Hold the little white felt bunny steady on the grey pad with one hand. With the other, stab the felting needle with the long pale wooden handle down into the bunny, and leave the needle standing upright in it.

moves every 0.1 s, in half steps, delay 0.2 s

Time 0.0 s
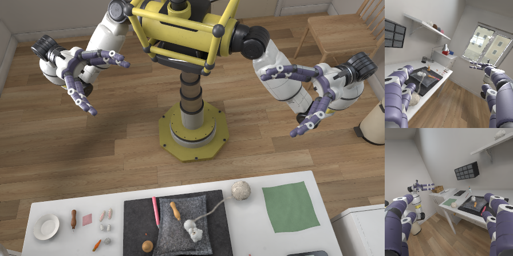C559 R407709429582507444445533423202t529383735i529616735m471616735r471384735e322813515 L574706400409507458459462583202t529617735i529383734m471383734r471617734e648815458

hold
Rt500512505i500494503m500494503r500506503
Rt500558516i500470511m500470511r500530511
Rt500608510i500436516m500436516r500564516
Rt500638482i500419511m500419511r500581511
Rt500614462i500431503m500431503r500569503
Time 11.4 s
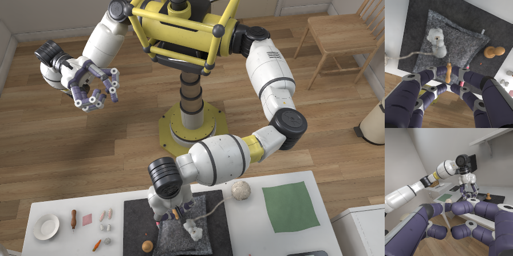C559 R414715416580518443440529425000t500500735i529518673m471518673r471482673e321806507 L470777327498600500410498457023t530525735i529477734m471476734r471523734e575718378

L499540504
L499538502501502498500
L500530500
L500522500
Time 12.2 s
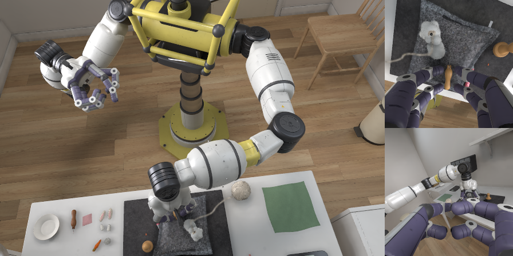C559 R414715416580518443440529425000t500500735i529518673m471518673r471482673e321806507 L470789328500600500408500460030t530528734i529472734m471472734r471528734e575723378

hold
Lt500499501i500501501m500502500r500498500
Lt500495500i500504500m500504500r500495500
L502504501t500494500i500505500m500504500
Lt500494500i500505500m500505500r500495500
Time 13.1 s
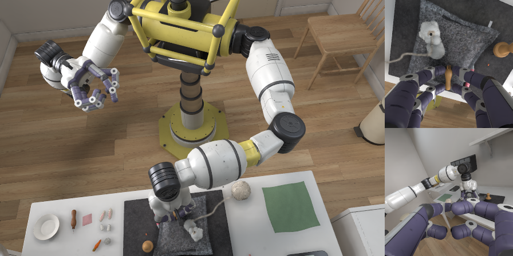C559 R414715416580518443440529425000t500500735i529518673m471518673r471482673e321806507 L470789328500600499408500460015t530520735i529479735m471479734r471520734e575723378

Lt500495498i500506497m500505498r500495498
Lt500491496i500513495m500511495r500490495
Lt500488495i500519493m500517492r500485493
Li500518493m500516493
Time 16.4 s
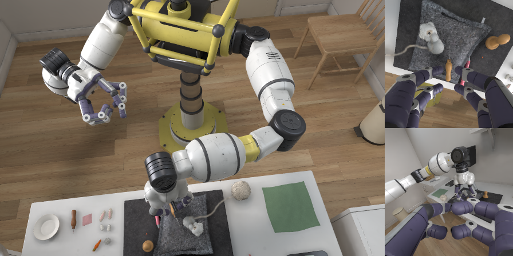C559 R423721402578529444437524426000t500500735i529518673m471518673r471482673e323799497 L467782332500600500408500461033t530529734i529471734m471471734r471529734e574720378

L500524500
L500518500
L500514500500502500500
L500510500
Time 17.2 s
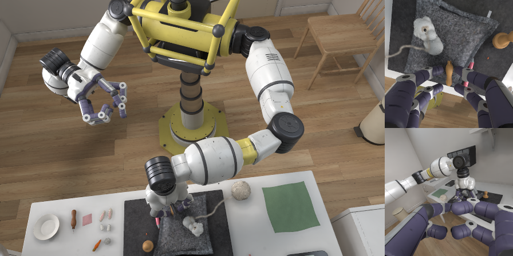C559 R423721402577529444437524426000t500500735i529518673m471518673r471482673e323799497 L467788333500600500408500462032t530529734i529472734m471471734r471529734e574723378

Lt500495500i500504500m500505500r500495500
Lt500495500i500504500m500504500r500496500
Lt500499500i500501500m500501500r500499500
Lt500499499i500505499m500504499r500496499
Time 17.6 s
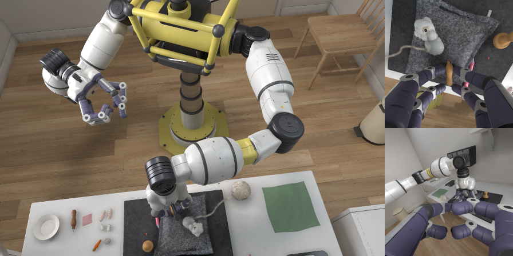C559 R423721402577529444437524426000t500500735i529518673m471518673r471482673e323799497 L467788333500600500408500462019t530523735i529478735m471479734r471521735e574723378

Lt500497498i500508497m500506497r500494497
Lm500505498
Lt500495499m500504499r500496499
hold
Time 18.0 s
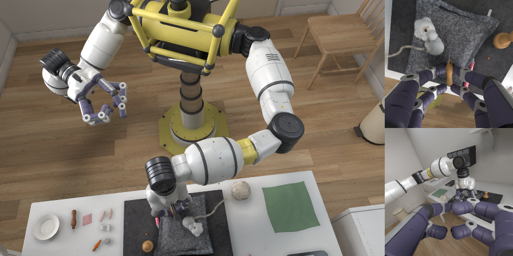C559 R423721402577529444437524426000t500500735i529518673m471518673r471482673e323799497 L467789333500600500408500462017t530522734i529480734m471484732r471515732e574723378

Lt500496499
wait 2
L500498500
L500492500
L500486500
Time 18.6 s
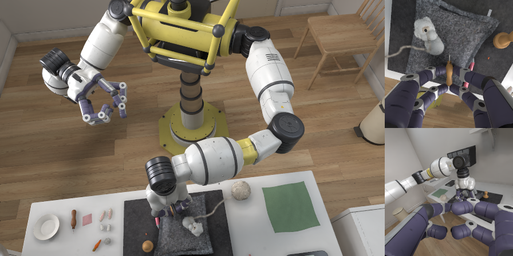C559 R423721402577529444437524426000t500500735i529518673m471518673r471482673e323799497 L467788333500600500408500462016t530522734i529480734m471486732r471514732e574723378

L499480497
L501478496
L499478494
L499482494
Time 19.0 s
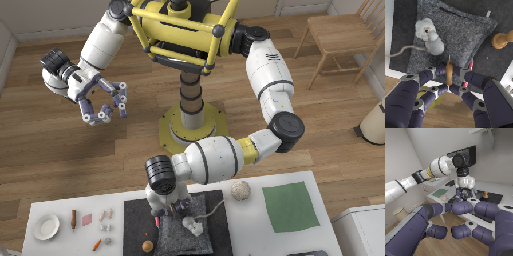C559 R423721402578529444437524426000t500500735i529518673m471518673r471482673e323799497 L467785332500600500408500462016t530522734i529480734m471486732r471514732e574722378

L501486496
L502492497
hold
hold
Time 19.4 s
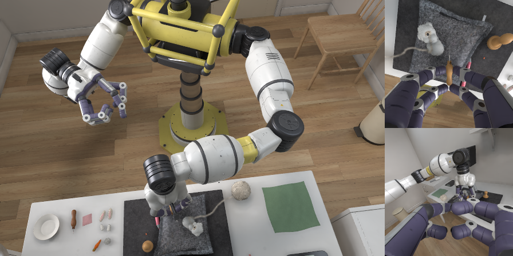C559 R423721402578529444437524426000t500500735i529518673m471518673r471482673e323799497 L467782331500600500408500462016t530522734i529480734m471486732r471514732e573720378

hold
R502502497 L500496500
R505504493501500503500 L500490500
R509506487502500504500 L500482500499498502500
R512508479501500506500 L500472500501498503500
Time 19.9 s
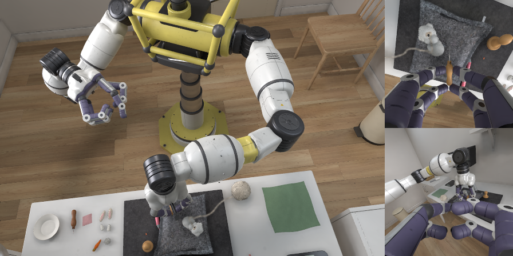C559 R423722401577529444437524426000t500500735i529518673m471518673r471482673e323799497 L467781331500600500408500462016t530522734i529480734m471486732r471514732e573720378

R518512471502500508500 L503462499502496508500
R521514463503500509500 L505454496504492515500
R528518456503500509500 L512446494507488522500
R532522449503500509500 L515440493508484527500
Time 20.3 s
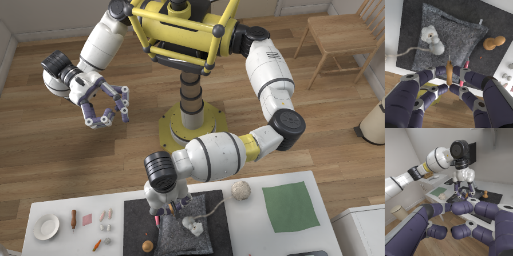C559 R426724396576534445437521426000t500500735i529518673m471518673r471482673e325795492 L467774331496600500409496459016t530522734i529480734m471486732r471514732e576718379

R535526442502502511500e529484462 L518438491508482530500
R541530434502502511500 L524436487511482534500
R546534427502502511500 L530442482513482533500
R548536424502502511500 L535448478513482533500
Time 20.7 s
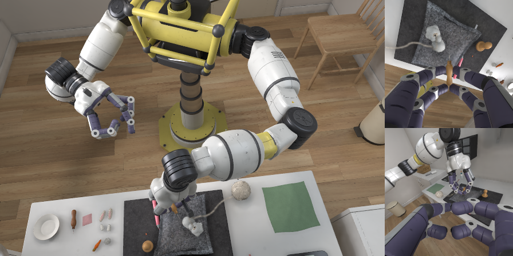C559 R433729385574541446436518426000t500500735i529518673m471518673r471482673e330790484 L470761330476597504416482448016t530522734i529480734m471486732r471514732e589719380

R547536425500502510500 L536456476514482532500
R547538425500502510500e542486463 L541462472516482533500
R547538425502502508500e548484462 L544474467516484533500
R549540425500502510500e548482462 L547484467518484534500
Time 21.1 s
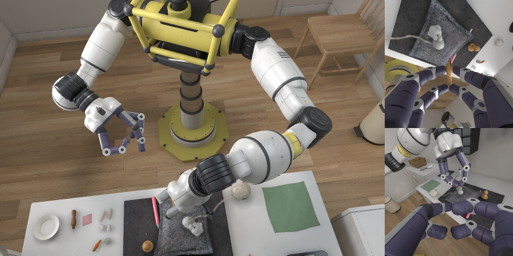C559 R443737368571548448435515425000t500500735i529518673m471518673r471482673e338785475 L476749325454588508430470435016t530522734i529480734m471486732r471514732e603723383

R548538426500504510500e548478462 L543492469519484532500
R549540425502504511500e548476462 L542498468519484532500
R551542426502502511500e551476465 L540504467519486532500
R550544428500502510500 L539508468521486534500
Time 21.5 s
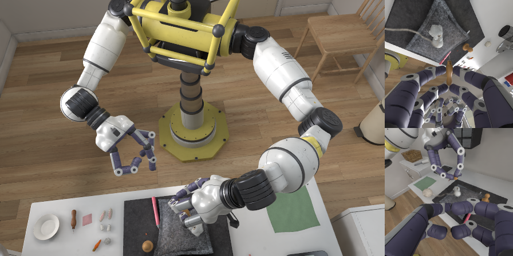C559 R453746353567554450434512425000t500500735i529518673m471518673r471482673e349779466 L484745319434574512446464424016t530522734i529480734m471486732r471514732e615732388

R550542430500502510500 L534510472522488532500
R549542432500504510500 L531514476522488532500
R546542437500504510500 L529518476522490532500
R543538445500502510500e553478476 L525520478523490530500
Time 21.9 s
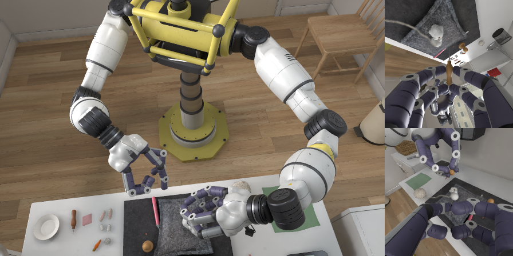C559 R464756337564561452435509425000t500500735i529518673m471518673r471482673e361772458 L491745313418555515462466414016t530522734i529480734m471486732r471514732e623742392

R540536450500502510500e553476476 L520522482524492531500
R537534457499502512500e547478481 L519522484523494530500
R532532464499502512500 L515522486524494531500
R530526467502502511500 L509522487526494530500
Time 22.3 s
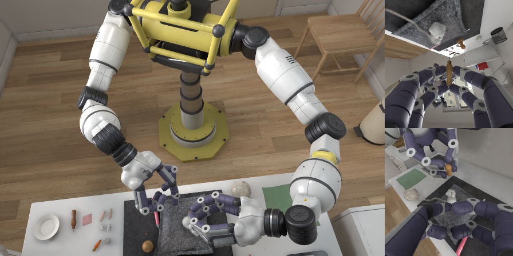C559 R472764325559566454435506425000t500500735i529518673m471518673r471482673e372766453 L496748309407532517474475407016t530522734i529480734m471486732r471514732e627753396

R524524473502502511500 L505524493526496530500
R522520479500502510500 L502522494524498529500
R516516484500502507500 L499518497521500526500
R514514487501500506500 L496516499517500521500
